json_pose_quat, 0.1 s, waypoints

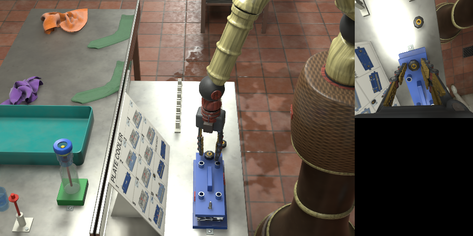R 497 213 947, 0 0 -100, -99 15 0, 44. Base. Camera 467 1456 2160, 9 -76 -65, -99 -10 -1
{"arm": {"position": [0.497, 0.213, 0.947], "rotation": [0.002, 0.652, -0.758, -0.001], "gripper": 0.044}, "base": [0.000, 0.000, 0.000]}

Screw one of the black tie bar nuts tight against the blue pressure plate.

{"arm": {"position": [0.498, 0.212, 0.943], "rotation": [0.001, 0.671, -0.742, 0.003], "gripper": 0.022}}
